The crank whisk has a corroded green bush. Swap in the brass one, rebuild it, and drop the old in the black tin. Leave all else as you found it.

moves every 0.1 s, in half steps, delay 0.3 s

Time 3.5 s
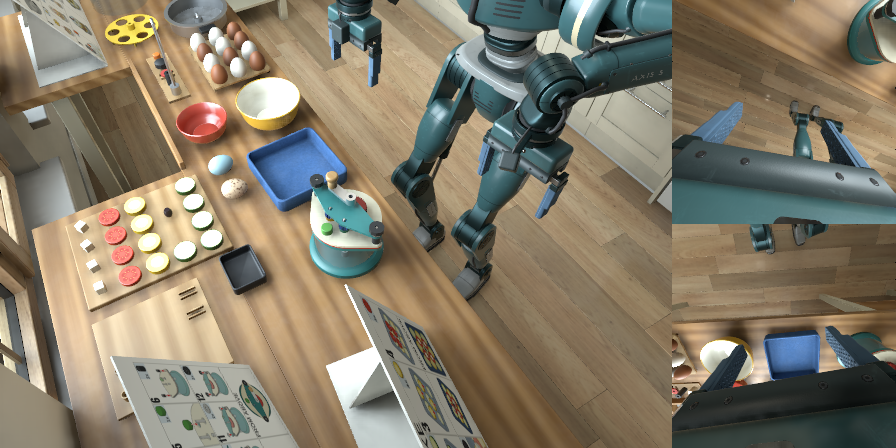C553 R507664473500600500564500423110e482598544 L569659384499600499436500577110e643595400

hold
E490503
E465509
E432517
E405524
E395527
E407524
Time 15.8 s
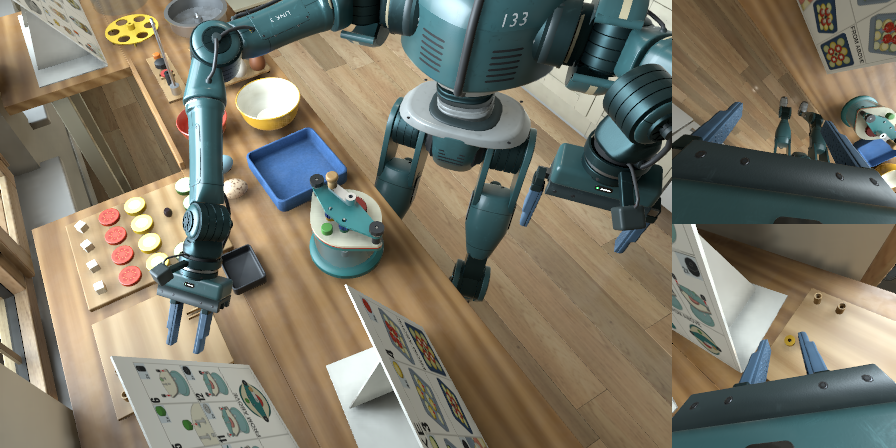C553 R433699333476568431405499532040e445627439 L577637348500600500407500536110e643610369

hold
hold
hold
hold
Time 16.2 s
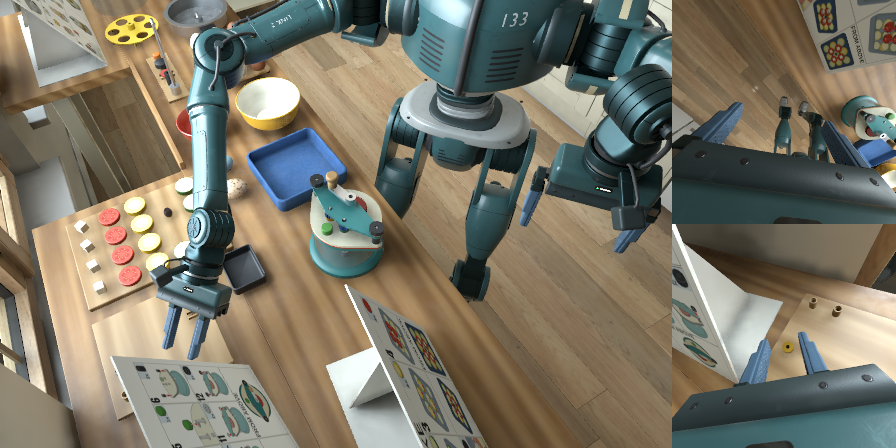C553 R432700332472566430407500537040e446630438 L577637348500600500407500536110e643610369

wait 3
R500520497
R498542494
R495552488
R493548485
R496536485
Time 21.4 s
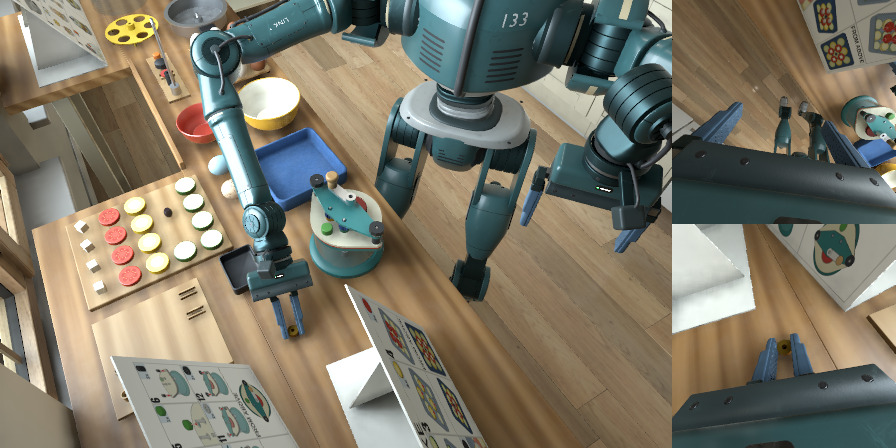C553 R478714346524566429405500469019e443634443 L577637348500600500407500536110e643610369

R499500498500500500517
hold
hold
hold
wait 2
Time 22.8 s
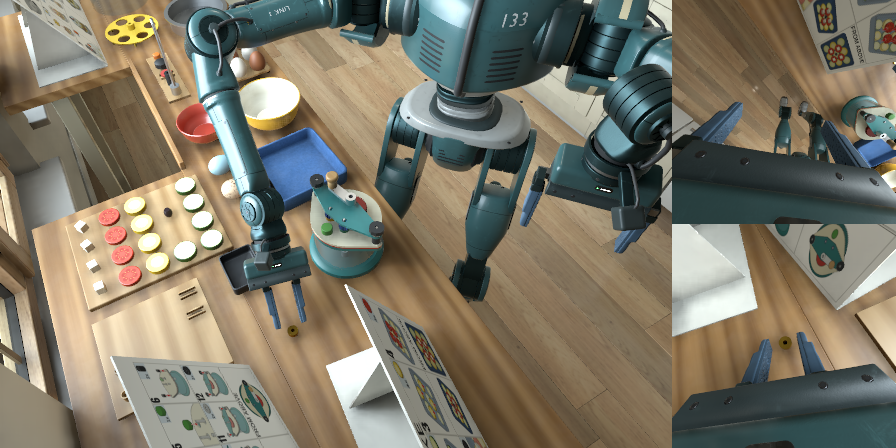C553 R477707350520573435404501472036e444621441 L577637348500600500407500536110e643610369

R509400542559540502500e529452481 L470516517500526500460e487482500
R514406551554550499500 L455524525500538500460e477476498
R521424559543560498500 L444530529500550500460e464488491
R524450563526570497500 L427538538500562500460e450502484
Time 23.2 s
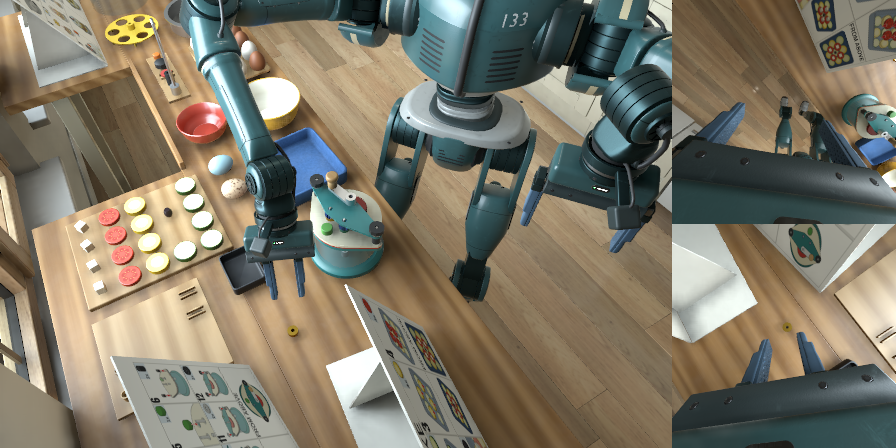C553 R477692355507589455401503490036e447608441 L576638348500600500408500538104e643609369

R526478567513576494500 L418544543501570502464e439516481
R524488569506578495500e486486530 L415546545501576502500e430516483
R526490567503576495500e483492533 L415544545500576500500
R527490566503576495500 L414546547500576500500
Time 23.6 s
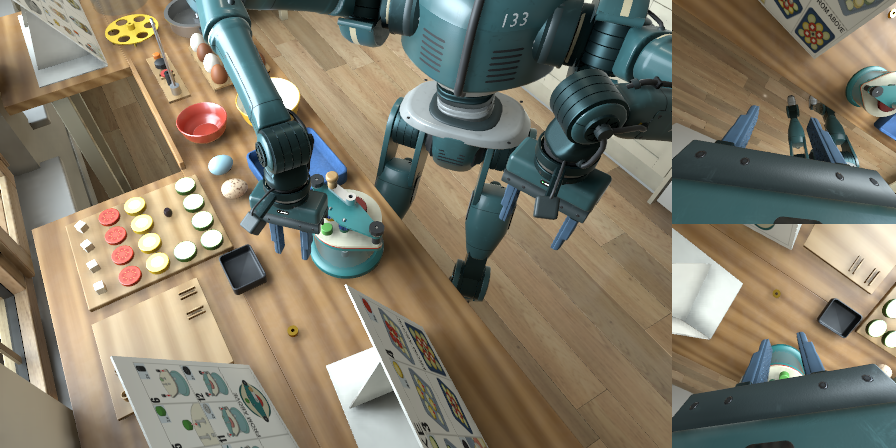C553 R480675366497599487404501528036e452597439 L566643353500600500423500564068e635607367

R528488568505578493500 L412546548501576502500
R528488568506578495500 L415544545501574502500
R528490568505576496500e486494530 L415544545500574500500
R526490565503574495500 L418544546500572500500
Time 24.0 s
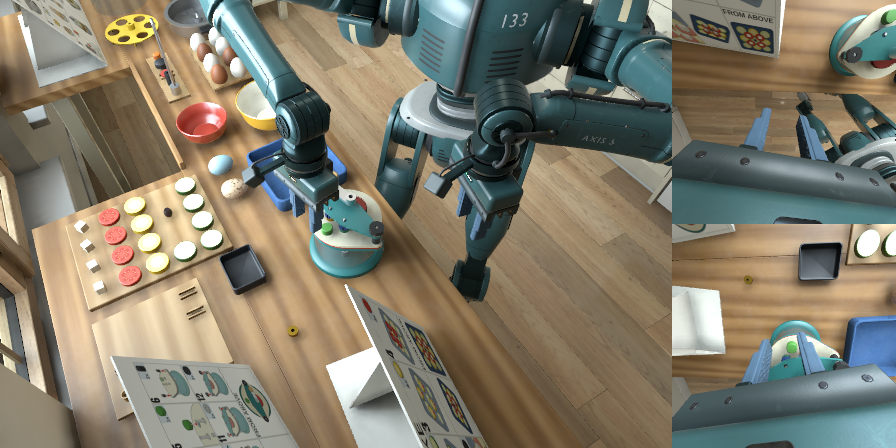C553 R486672382496600493439503579036e450593446 L546654364501600500475500597036e620611364

R523492559503568495500 L424540540501568502500
R521492550503558495500 L436534533500558503500e438514513
R518492540503546497500 L451528526500546503500
R512494529503532497500 L464518520498532501500
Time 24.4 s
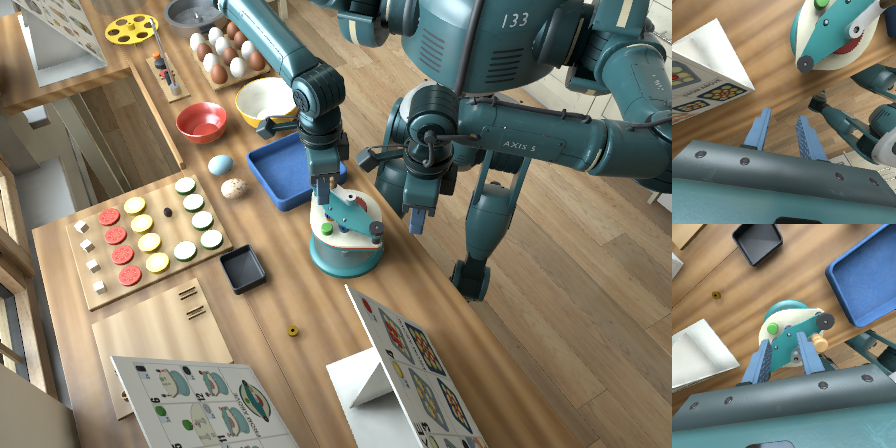C553 R491669396497600498489502599036e448591453 L528663374501600500528499596036e602616364

R507498518502522499500 L476512512500520500500
R504500507 L490506506
L498502501500502500500
hold
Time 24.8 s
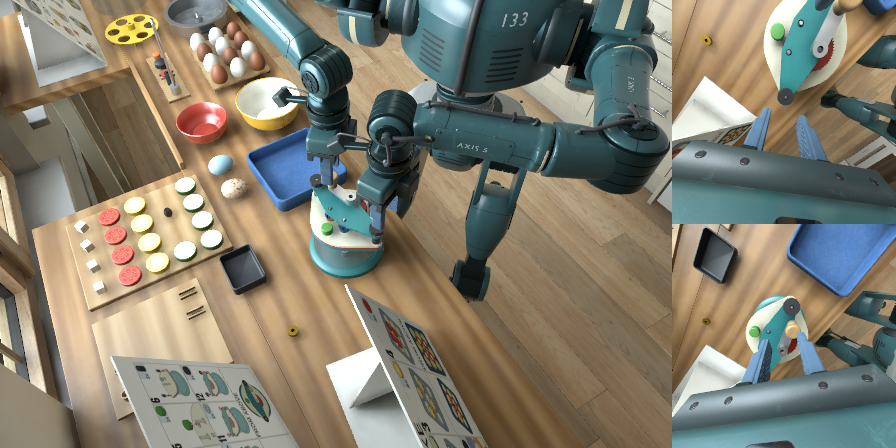C553 R495668405499600500524500597036e447588457 L517669379500600500559500581036e591619367

hold
hold
hold
hold
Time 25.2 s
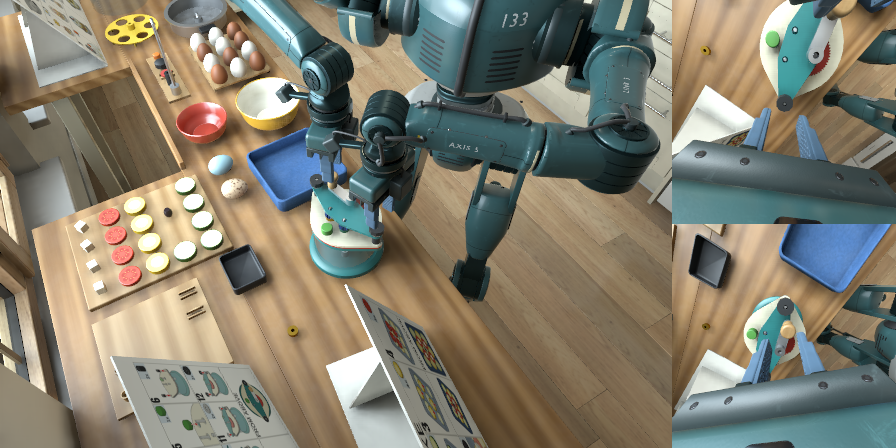C553 R495668406500600500528500596036e447588458 L516670380500600500562500578036e589619367

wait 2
R499516508
R499532514
R498540513
R500536506
R501522502
R500508500
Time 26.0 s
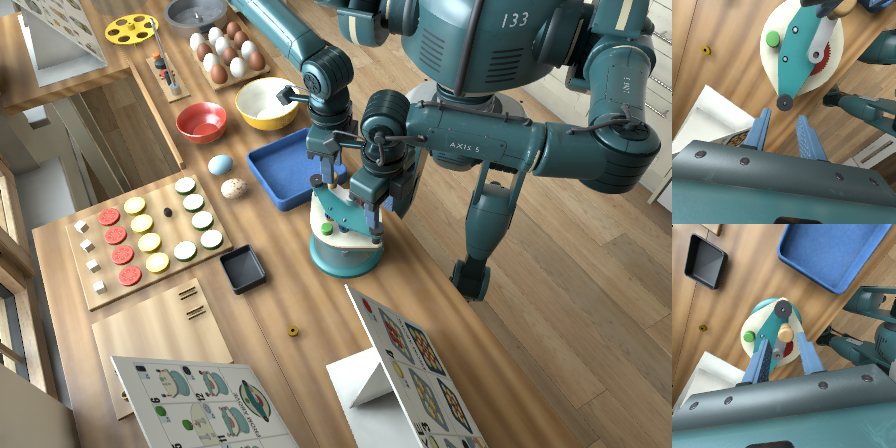C553 R495671407500600500528500596036e446589458 L516670380500600500562500578036e589619367

hold
R500500500500500500485
hold
hold
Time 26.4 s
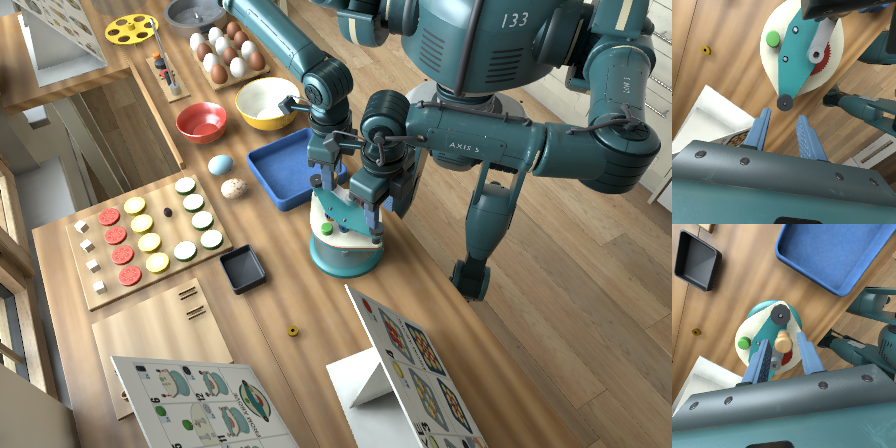C553 R495676408500600500528500596036e446591456 L516670380500600500562500578036e589619367

hold
R501500502
R511500507
R519500513
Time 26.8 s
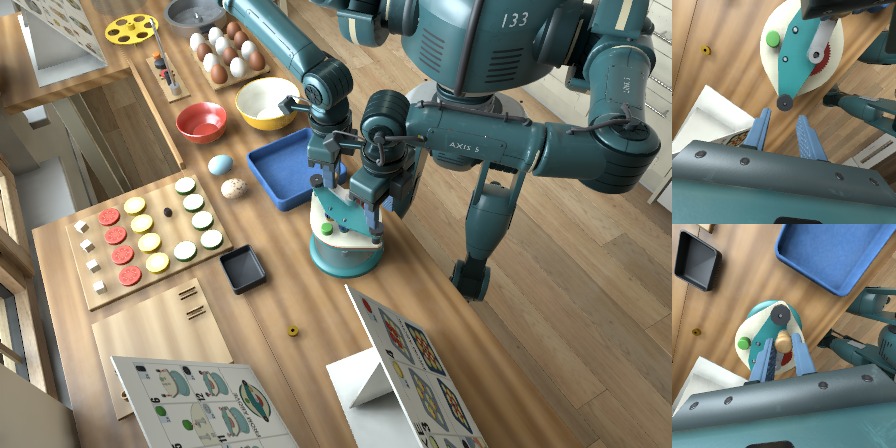C553 R495676408500600500528500596023e446591456 L516670380500600500562500578036e589619367

R526500515
R526500512 L500500500
R518500509
hold
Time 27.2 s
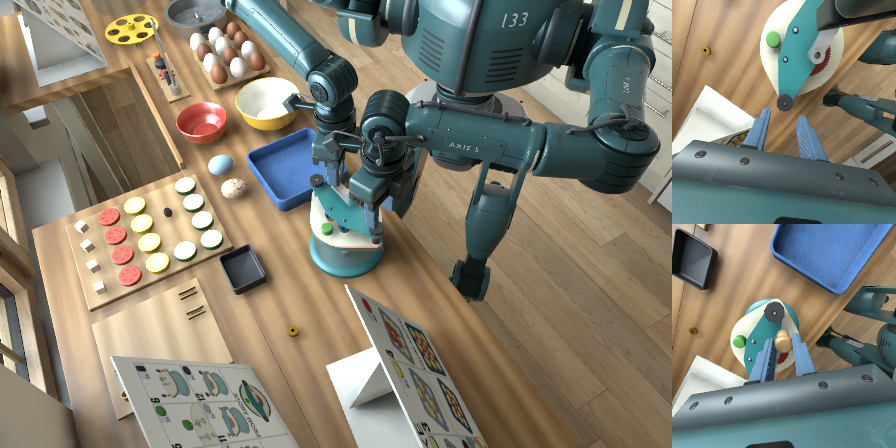C553 R498676410500600500528500596023e446590456 L516670380500600500562500578036e589619367

hold
hold
R500500500500500500513
hold
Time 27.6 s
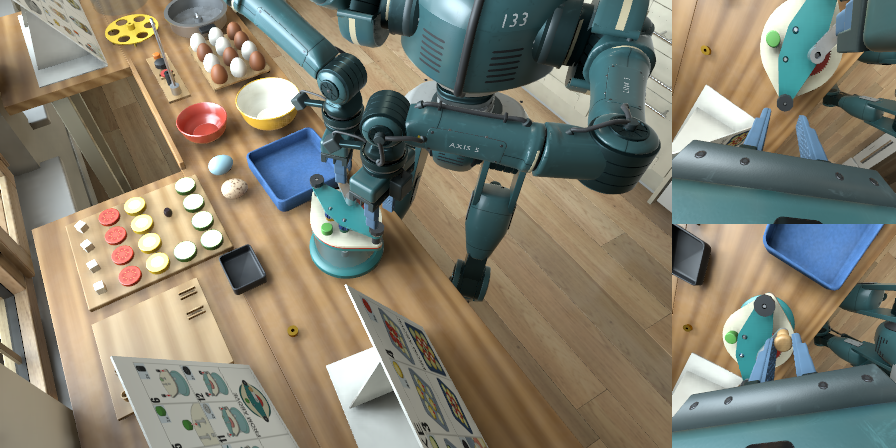C553 R501676411500600500528500596023e448589454 L516670380500600500562500578036e589619367

hold
hold
R498488501 L497514503
R496468501 L492536506501500502500
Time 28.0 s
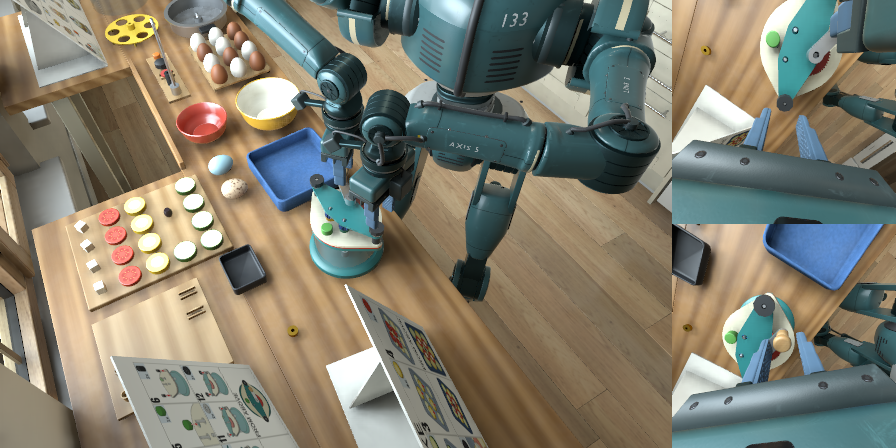C553 R501676411500600500528500596036e448589454 L516670380500600500562500578036e589619367

R479464500499500498500 L492552506
R452480499e479506546 L495554504
R439510502e471530543 L498540501
R444538502e465554527 L500520500
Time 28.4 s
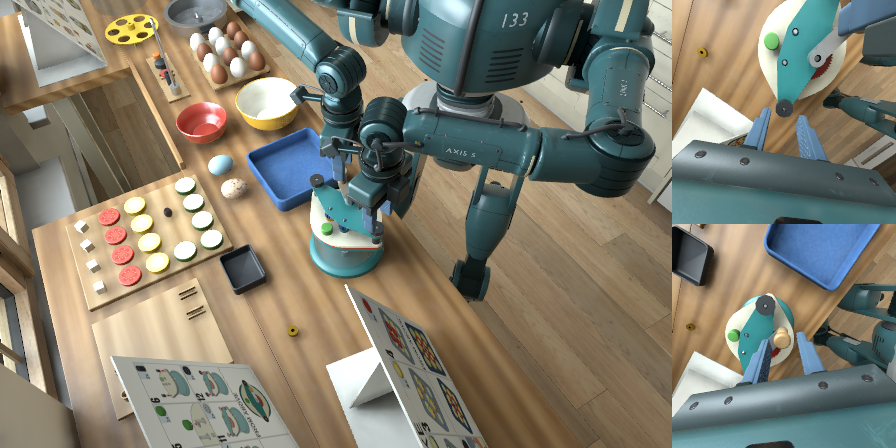C553 R500673411500600500528500596036e447589456 L515673381500600500562500578036e589621367

R464552501e468564509
R484550500e482548494
R496538501
R500518500
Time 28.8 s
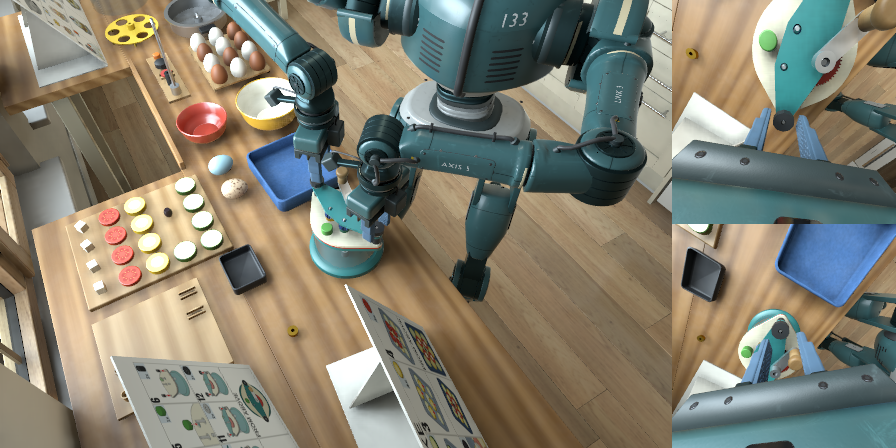C553 R490674411501600500528500596036e441595464 L514681381500600500562500578036e588625367

L500500500
hold
R500500500500500500488 L500500500500500500487
hold
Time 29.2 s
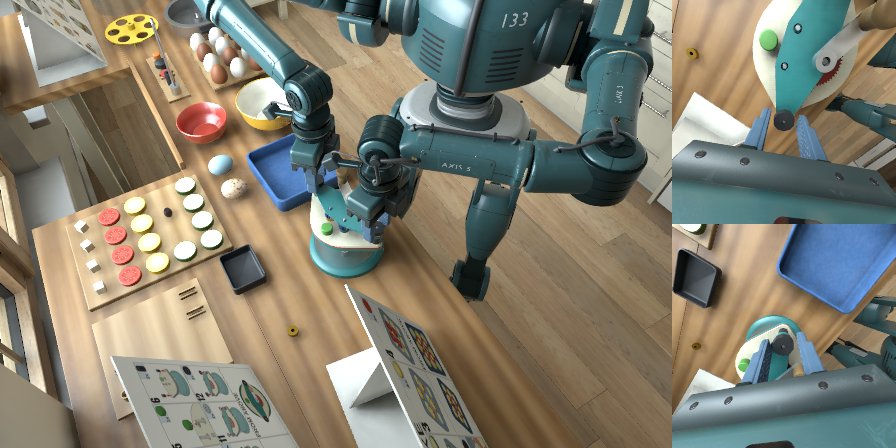C553 R488682411500600500528500596036e439601463 L514681381500600500562500578036e588625367

hold
hold
hold
R501500502500500500497
hold
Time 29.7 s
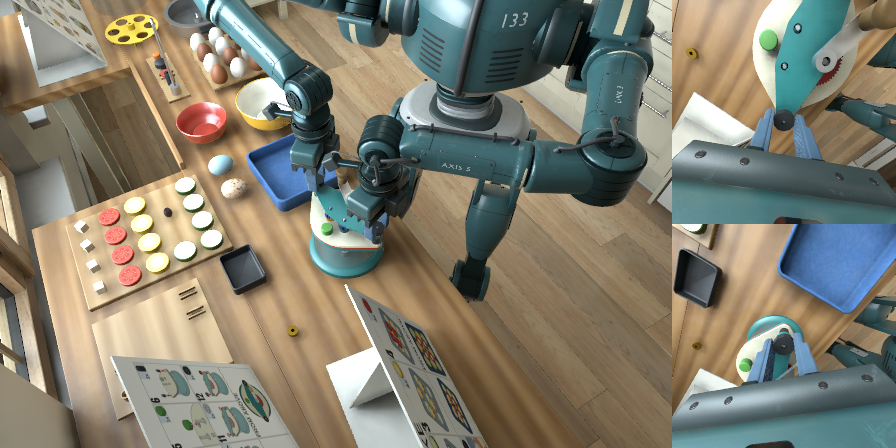C553 R488682411500600499528501596027e439601463 L514681381500600501562500578027e588625367

hold
R501500502503452500500 L500500500500454500500
R501498502501406502500 L500500500500408500500e498494501
R501500502500386500500 L500500500499386498500
R501500502500384500500e497506503 L500500500499384498500
R501500502502382499500 L500500500500382500500
R501500502500382500500 L500500500500384500500
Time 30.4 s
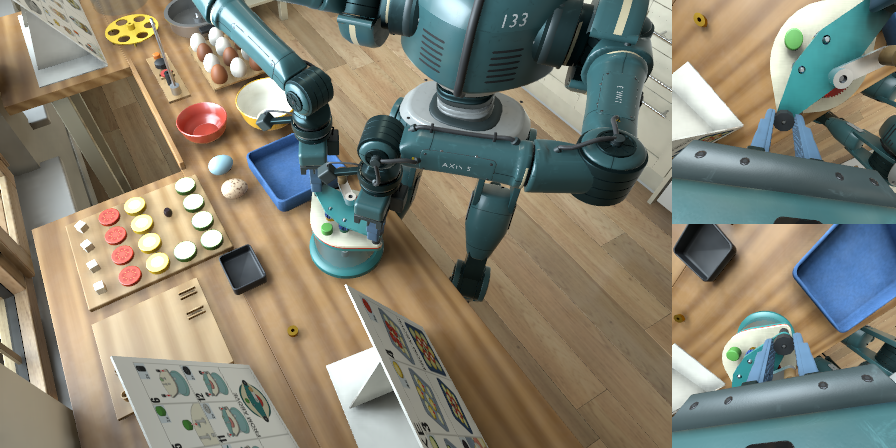C553 R488682411500600500496500600027e439602463 L514681381500600501534500594026e588625367

R501500502500384500500e497506503 L500500500500384500500e499494498
R501500502500382500500 L500500500500382500500
R501500502502382499500 L500500500500382500500
R501500502502400499510e497502503 L500500500500400500510
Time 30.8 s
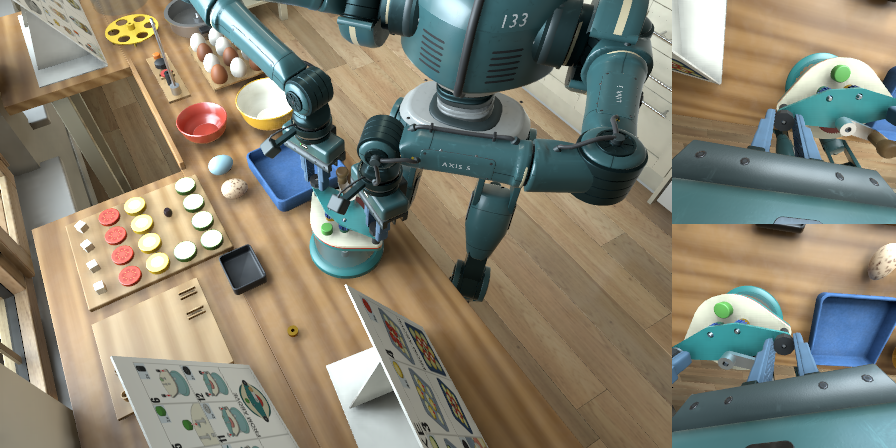C553 R488682411500600500424500565027e438604463 L514681381500600500454500589025e588625367

R500500503500476500500 L500500500500478500500
R501498502500560500500 L501500502500562500500
R500500500500608500500 L500500500500608500500e500500500
R499500498500616500500 L500500500500616500500
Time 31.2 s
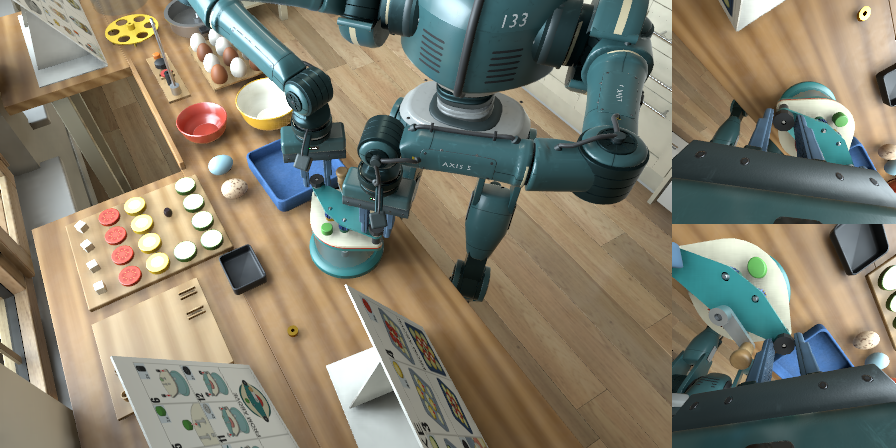C553 R488682411500600500400500490029e438605463 L514681381499600500404499528030e588624367

R500500500500618500500e503490500 L500498500500618500500
R500500500500616500500 L498500501500616500500
R500498500500616500500 L500500500500616500500e500498500
R500500500500614500500 L500500500500614500500
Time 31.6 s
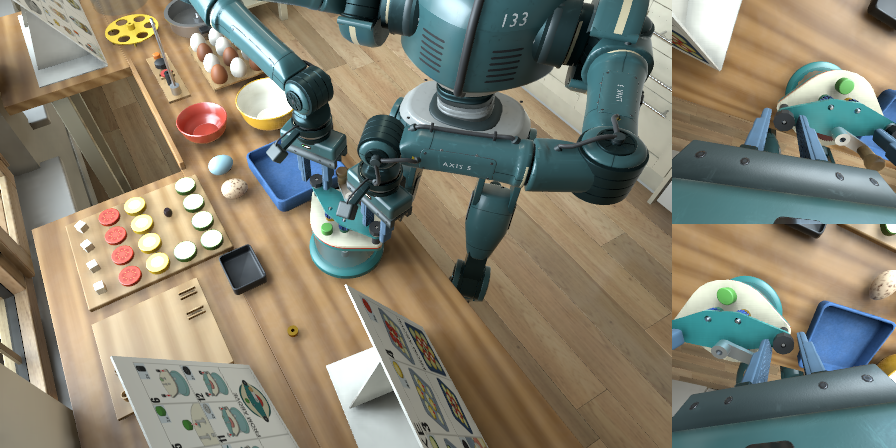C553 R488682411500600500417500556037e438604463 L514681381500600500445500584035e588625367

R500500500500616500500 L500500500500618500500
R500502500500602500487e506492498 L500500500500602500488
R500500500500524500500e506492498 L500500500500524500500e500496500
R500498500500438500500 L500500500500438500500
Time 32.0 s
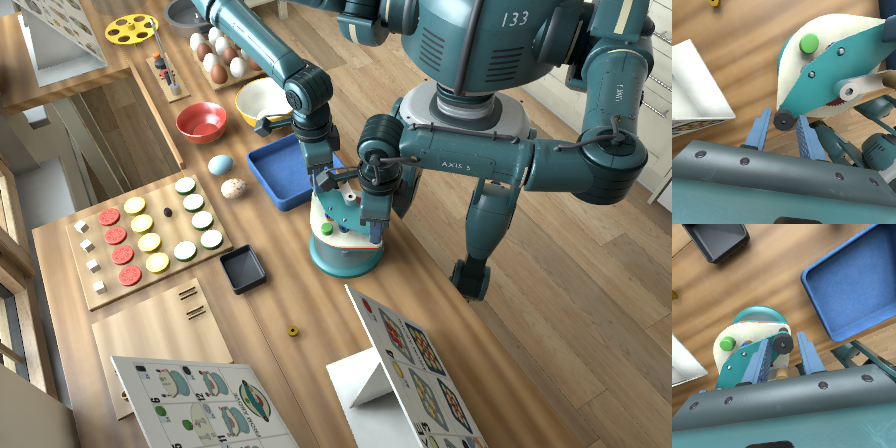C553 R488681411500600500476500597037e438603463 L514681381500600500515500599035e588625367

R501498502500392500500 L500500500500392500500
R501498502500382500500e497508503 L500500500500382500500e502496499
R501498502500382500500 L500500500500384500500
R501498502500382500500 L500500500500384500500
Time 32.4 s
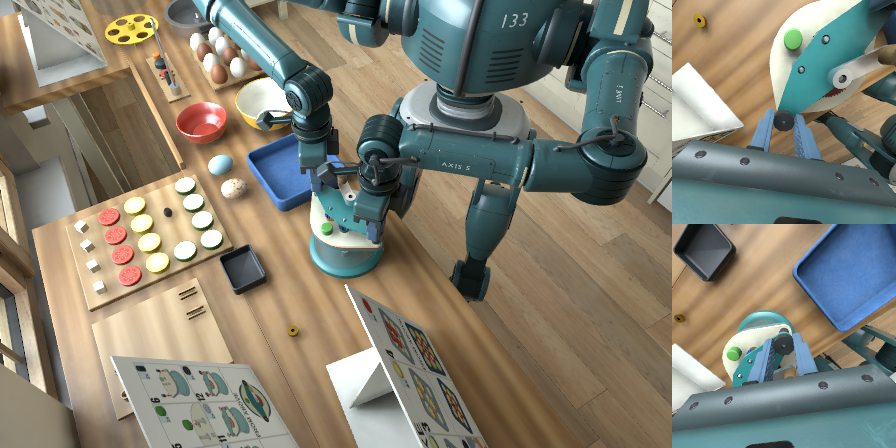C553 R488682411500600500487500599026e439602463 L514681381500600500525500597027e588625367

R501498502500384500500e497506500 L500498500499384498500
R501498502500380500500 L501498502499382498500
R501498502500382500500 L501498502500384500500e500496500
R501498502500398500510 L501500502500398500515
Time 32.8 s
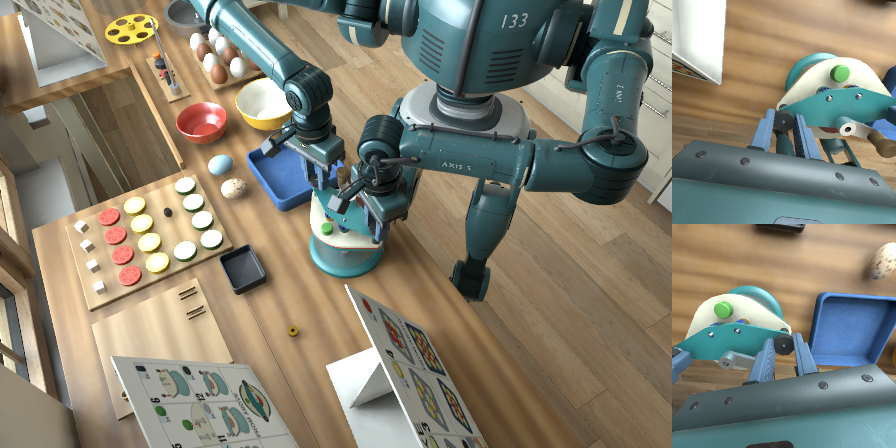C553 R488682411500600500424501565026e438604463 L514681381500600500455499589026e588625367

R500498503500478500500 L501500502500478500509
R500498503500560500500e503492500 L500500500500562500500e501498502
R500500500500606500500 L500500500500608500500
R502500499500616500500 L500500500500616500500
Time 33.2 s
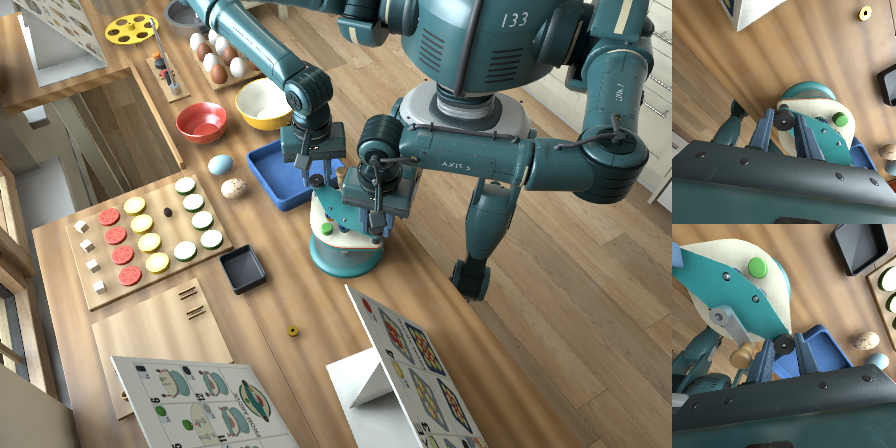C553 R488681411501600500401500486033e437606463 L514681381500600500403500525033e588624367

R500502500500616500500e504490499 L498500501501616502500
R500500500500618500500 L500500500501616502500e500498500
R500500500500618500500 L500500500500616500500
R500500500500616500500 L500498500500616500500
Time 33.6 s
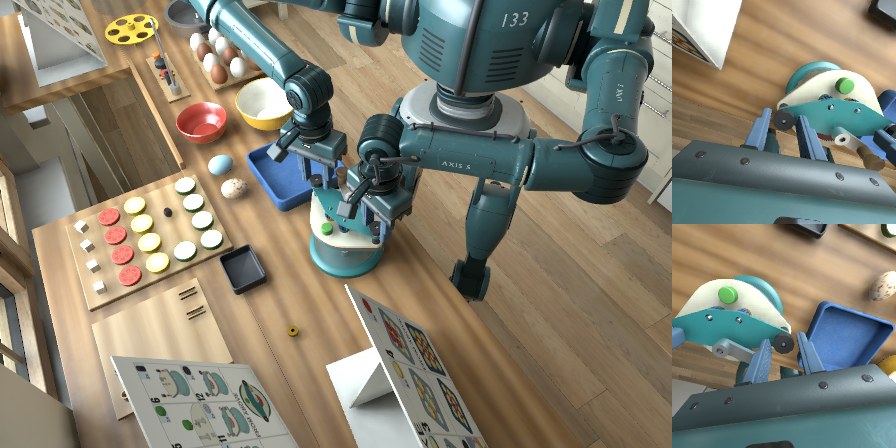C553 R488681411500600500417501556036e438605463 L514681381500600500445500584035e588624367

R500500500500616500500e503490495 L500500500500618500500
R500500500502600499488 L502500499500600500488
R500500500500524500500 L500500500500524500500
R500500500500440500500e500502500 L500500500500438500500
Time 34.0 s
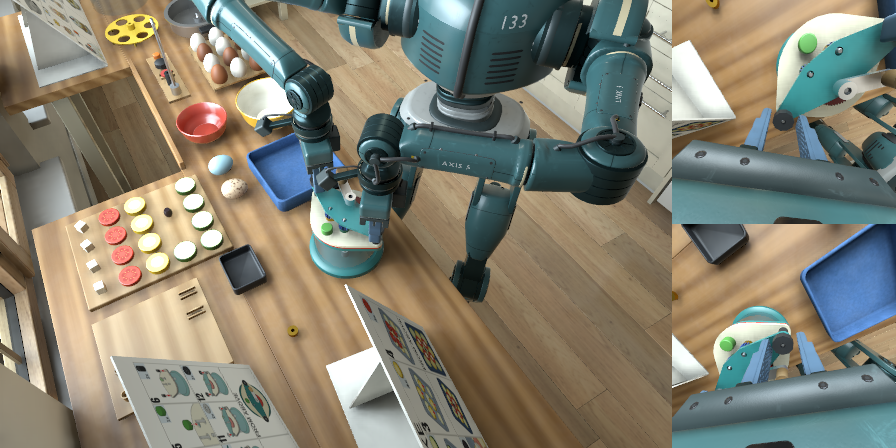C553 R488681411500600500486501599036e438603464 L514681381500600500525500597035e588625367

R500500503500392500500 L498500501500392500500
R500500503500382500500e498506501 L500500500500384500500e500492500
R500500503501382502500 L500500500500384500496
R501500502501382502500 L500500500499382498500
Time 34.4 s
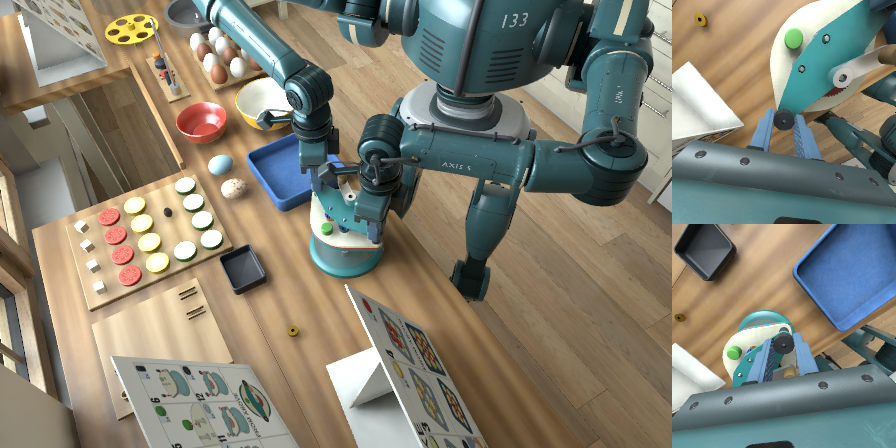C553 R488681411500600500487501599027e439602463 L515681381500600500525500597027e588625367

R501500502500384500500 L500500500499382498500
R501500502502384499500e497506503 L500500500500384500500e498494501
R501500502502382499500 L500500500500384500500
R501500502500398500514 L500500500500400500514
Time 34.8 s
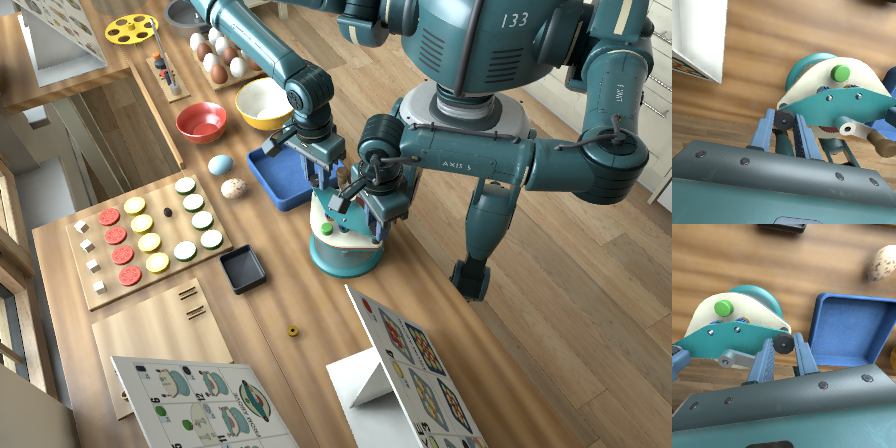C553 R488681411500600500417500556027e438604463 L515681381500600500445500583027e588624367

R501500502500476500509e500500500 L500500500500476500509
R500500500500562500500 L500500500500560500500
R499500498500606500500 L500500500500606500500
R500500500500616500500e503490500 L500500500500616500500e497498500
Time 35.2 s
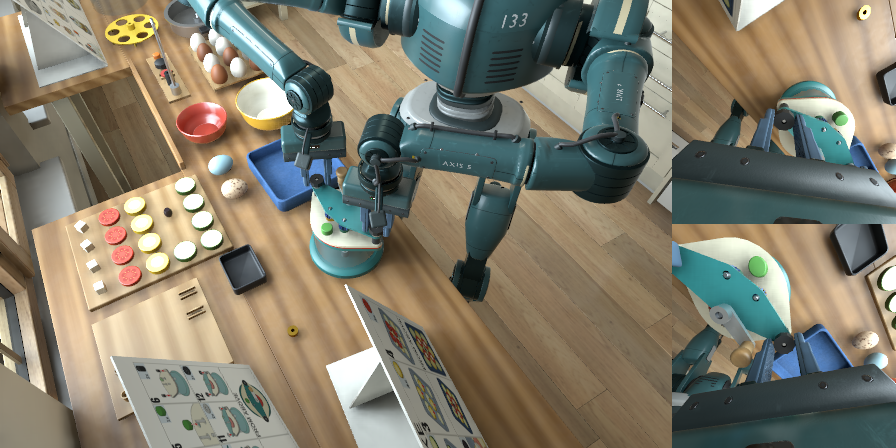C553 R488681411500600500401500486034e438606464 L514681381500600501403499525031e588624367

R500500500500618500500 L500500500500618500500
R500500500500618500500 L500500500500618500500
R500500500500616500500e503492497 L500500500500616500500e500502500
R500500500500618500500 L500500500500618500500
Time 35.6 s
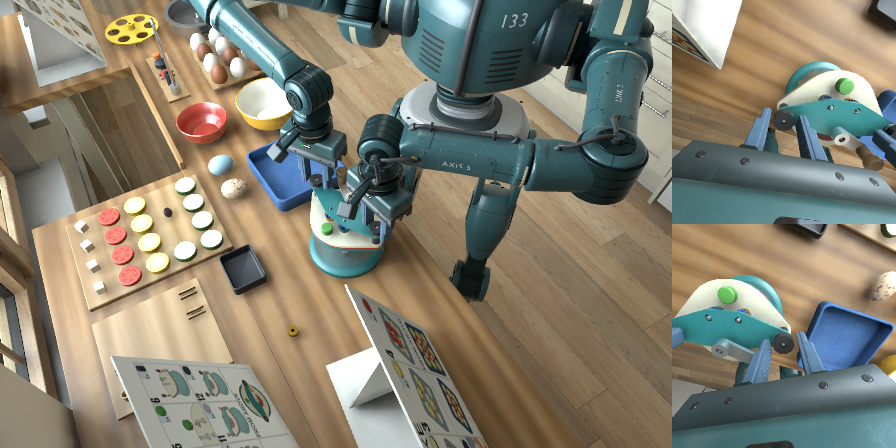C553 R488681411500600500417500556036e438605463 L514681381500600500445500584036e588625367

R500500500500614500500e504488499 L500500500501616502500
R500500500500600500488 L500500500501600502487
R500498500500524500500e502498499 L499498498500522500500e500496500
R500500500500440500500 L500500500499440498500
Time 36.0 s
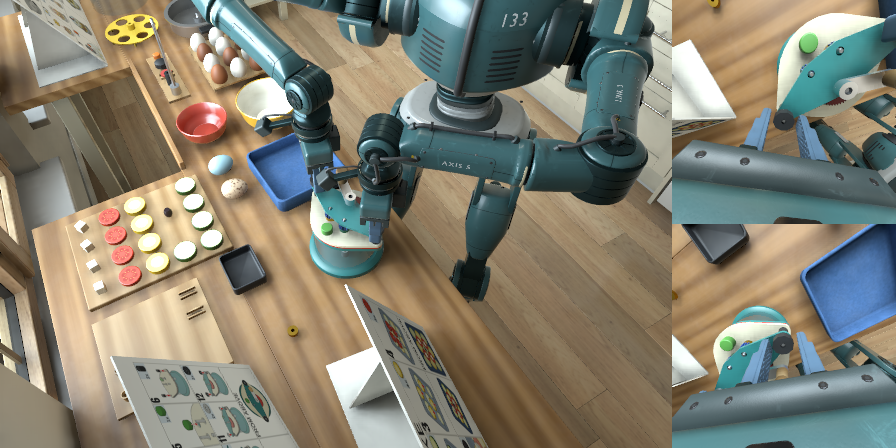C553 R488681411500600500487500599036e438603463 L515681381500600500526500597036e588625367

R500500503500394500500 L498500501499394498500
R500500503500382500500e498506501 L498500501500382500500e500496500
R500500503500380500496 L498500501498382501500
R501500502500382500500 L500500500498384501500
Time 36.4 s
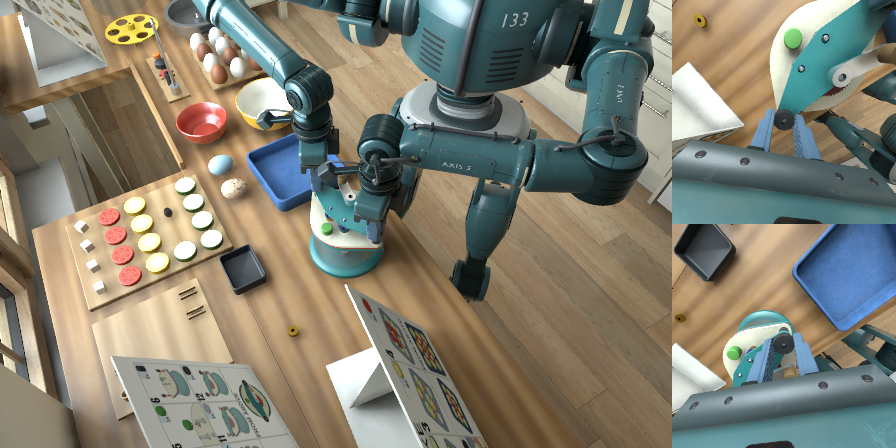C553 R488681411500600500487500599027e439602463 L515681381500600500526500597026e588625367

R501500502500382500500e500508497 L500500500500384500500e501496502
R501500502500382500500 L500500500500382500500
R501500502500384500500 L500500500500384500500
R501500502500390500500e498502501 L500500500500390500500
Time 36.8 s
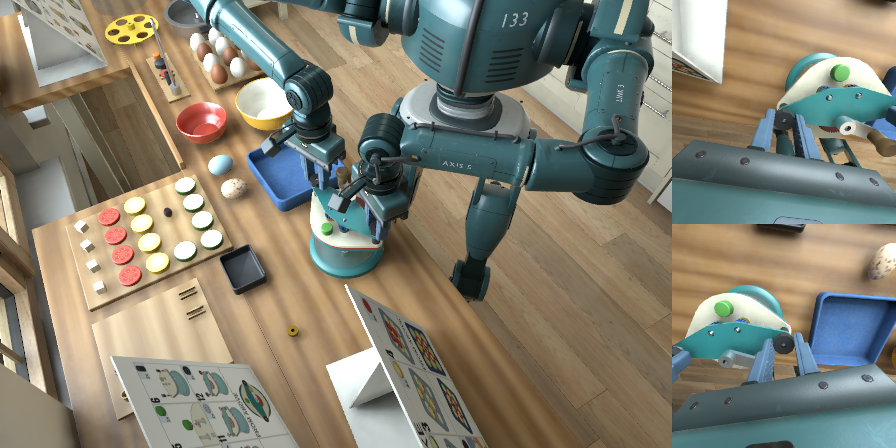C553 R488681411500600500417501556027e438604463 L515681381500600500445500584026e588625367

R501500502500430500500 L500500500500430500500
R501500502500470500500 L500500500500472500500
hold
hold
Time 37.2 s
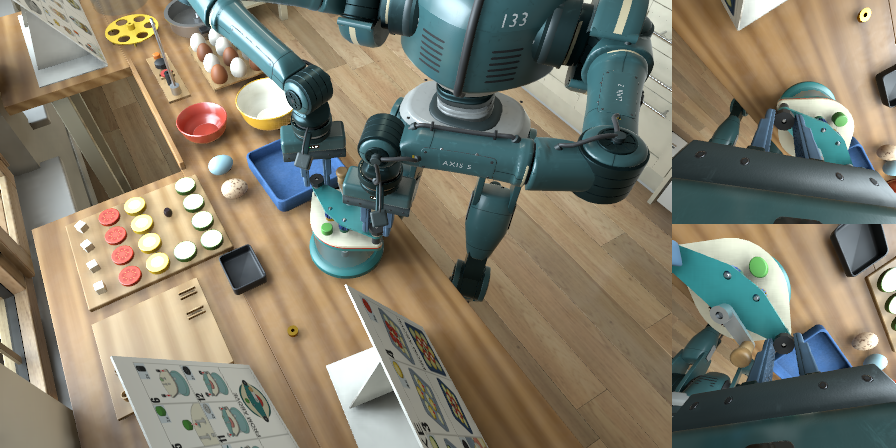C553 R488681411500600500402500482027e437605464 L514681381499600500402499520026e588624367

R501500502500546500515 L500500500500548500510
R501500502500594500509 L500500500500594500500e500498500
R500500500500616500500 L500500500500614500500
R499500498500616500500 L499500498500614500500
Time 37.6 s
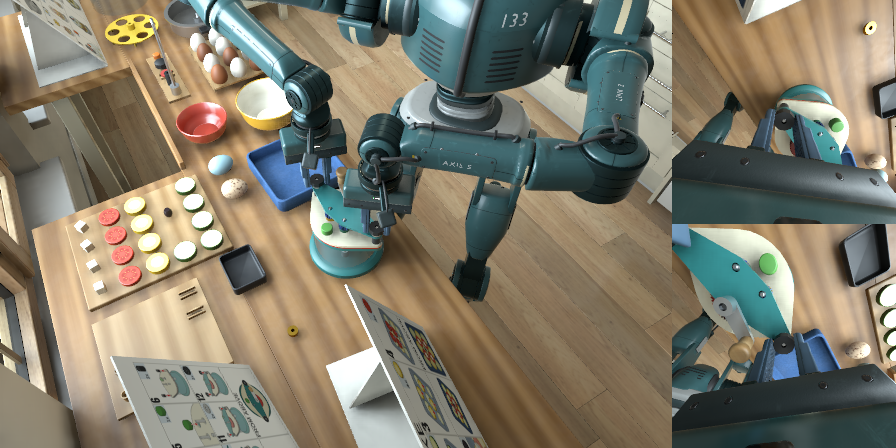C553 R488681411500600500403500476027e438605464 L514681381500600500401499515026e588624367

R500502500500616500500e504492499 L500502500500616500500e498500501
R500500500500618500500 L500500500500618500500
R500500500500616500500 L500498500500616500500
R500500500502618499500e505492496 L500500500500618500500
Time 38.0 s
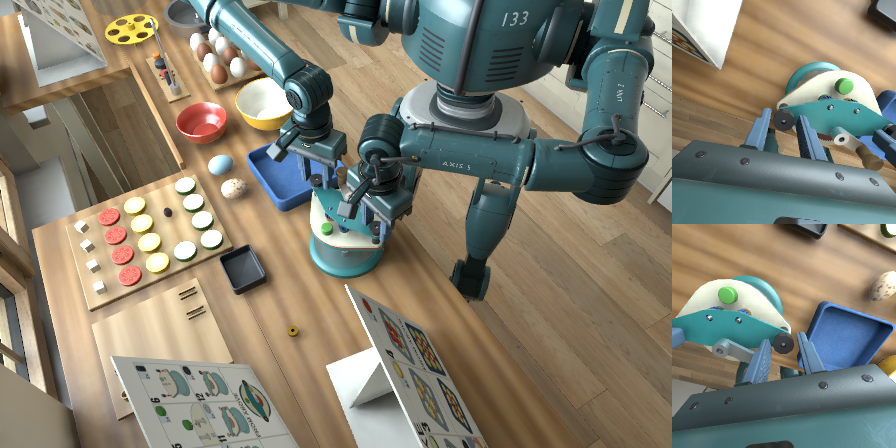C553 R488681411500600500417501556036e438605464 L514681381500600500445500584036e588625367

R499500498502616499500 L500500500500616500500
R499500498500600500487 L500500500500600500487
R500500500500522500500 L499500498500522500500e498494501
R501500502500438500500e502500499 L499500498500440500500
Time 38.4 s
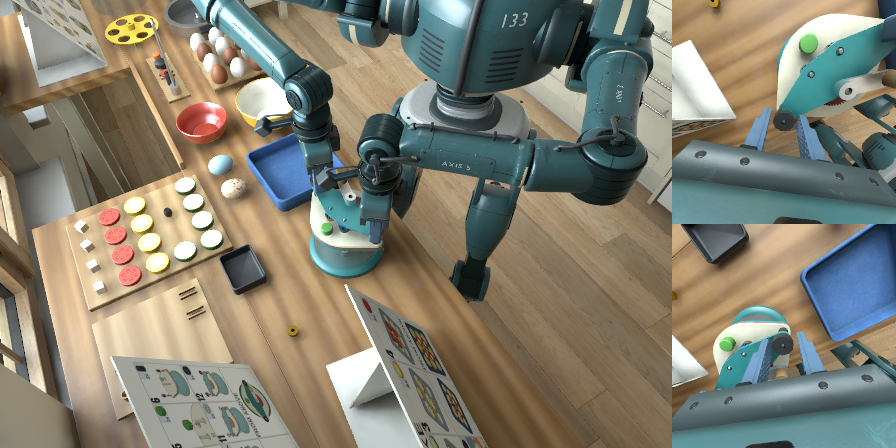C553 R488681411501600500487500599036e438603463 L514681381500600500526500597036e588625367

R501500502500392500500 L500500500500392500500
R501500502500384500500 L500500500500382500500
R501500502500384500500e499508498 L500500500500382500500
R501500502500382500500 L500500500500384500500
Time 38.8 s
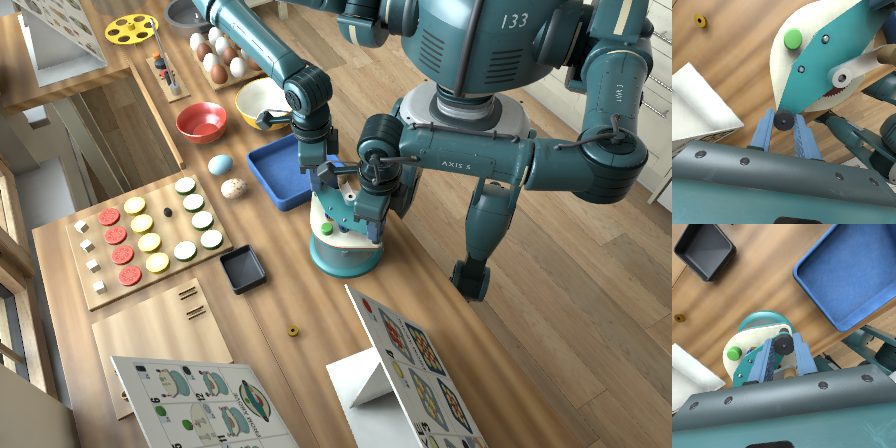C553 R488681411500600500497500600026e439603463 L514681381500600500535500594027e588624367

R501500502500382500500 L500500500499384498500
R501500502500384500500e498504501 L500500500499384498500e498494501
R500500503500382500500 L500500500500384500500
R500500503500398500510 L500500500500400500514
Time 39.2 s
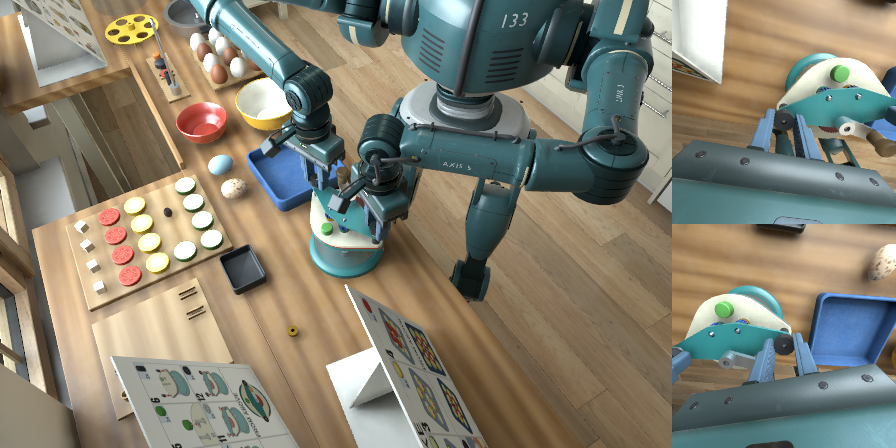C553 R488681411500600500418500557026e438604463 L514681381500600500445499584027e588625367

R500500503500476500500 L500500500500476500509
R500500503500562500500e503494497 L500500500500560500500e501496502
R500498500500608500500 L500500500500606500500
R502498499500616500500 L500500500500618500500
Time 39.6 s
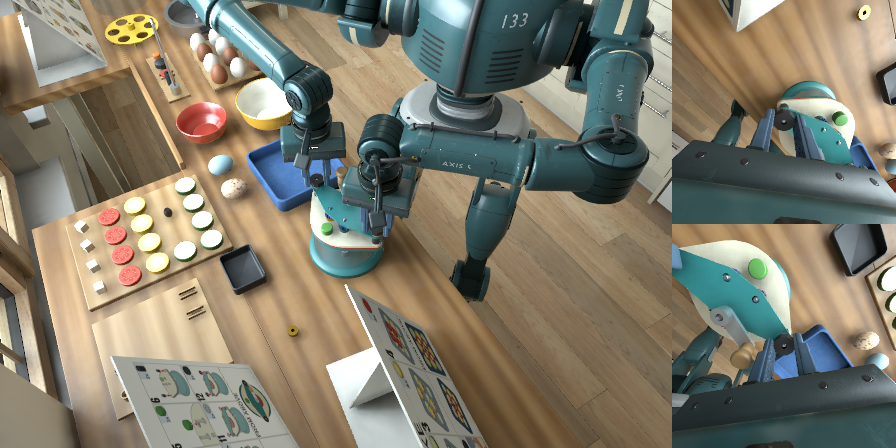C553 R488681411500600500400500490026e437606464 L514681381500600501404500529027e588624367

R500500500500616500500e504488499 L498500501500618500500
R500500500500616500500 L500500500501616502500
R500500500500618500500 L500500500501618502500e500496500
R500500500502616499500 L500500500500616500500
